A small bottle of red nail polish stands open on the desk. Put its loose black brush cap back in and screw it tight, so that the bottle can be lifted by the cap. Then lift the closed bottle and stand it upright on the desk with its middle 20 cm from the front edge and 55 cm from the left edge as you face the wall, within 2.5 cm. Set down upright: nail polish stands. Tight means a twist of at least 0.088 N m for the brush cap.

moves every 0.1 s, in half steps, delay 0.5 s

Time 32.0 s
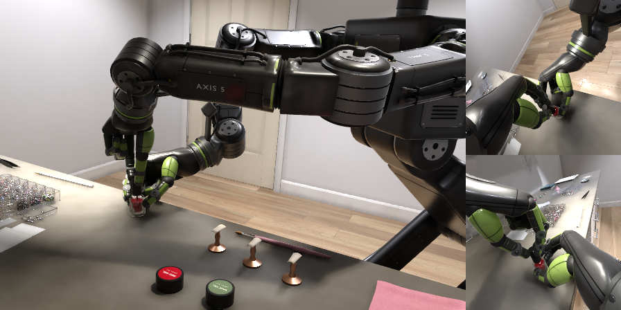C515 R458567421471556422405495531019t516529624i524563626m506562625r490543556l478542551e497500512 L458556422499600500534500406006t516463624i523444625m506441625r489457556l478458551e538510390

hold
Rt500527490i498482494
hold
hold
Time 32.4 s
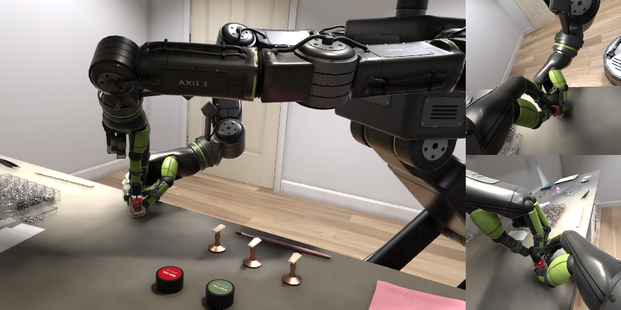C515 R458567422471556422405495531019t516529624i524563626m506562625r490543556l478542551e497500512 L458556423499600501509501400006t516463624i524444625m506441625r489457556l478458551e530506404

Re503496489 L501498501500500500500
hold
hold
hold
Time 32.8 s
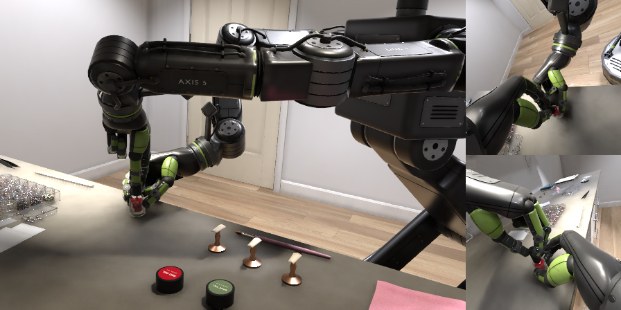C515 R458567422471556422405495531019t516529624i525563626m506562625r490543556l478542551e497500512 L458556422499600500508500400006t516463624i524444625m506441625r489457556l478458551e530506405

L503498503
hold
hold
hold
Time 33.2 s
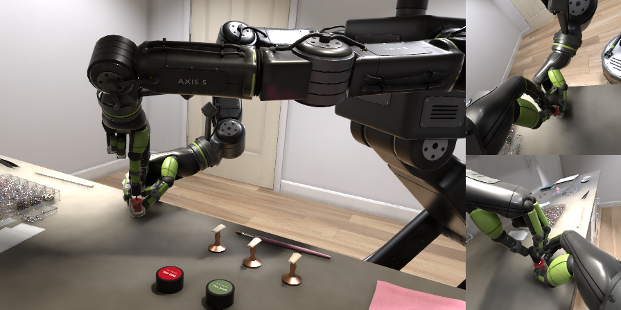C515 R458567422471556422405495531018t516529624i525563626m506562625r490543556l478542551e497499511 L458556422499600500508500400006t516463624i524444625m506441625r489457556l478458551e530506406

hold
Lt500485495i499506498m499508497
Lt500499500i500501500m500501500
Lt500502500i500498500m500498500
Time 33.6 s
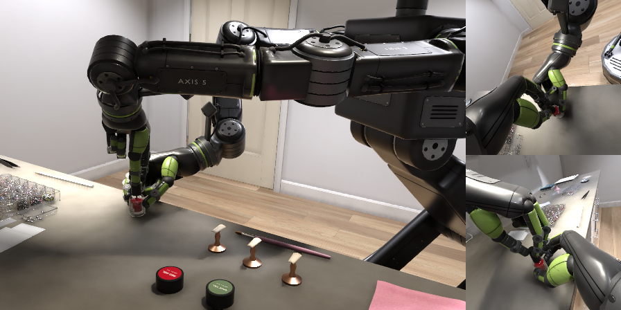C515 R458567422471556422405495531018t516529624i525563626m506562625r490543556l478542551e497499511 L458556422499600500508500400006t516463624i524444625m506441625r489457556l478458551e530506406

Lt500503500i500496500m500496500
Lt499507500i500492500m500492500r500501502l500500502
L504498502t499508500i500491500m500494500r500502504
Li500494500r501503505l501502505
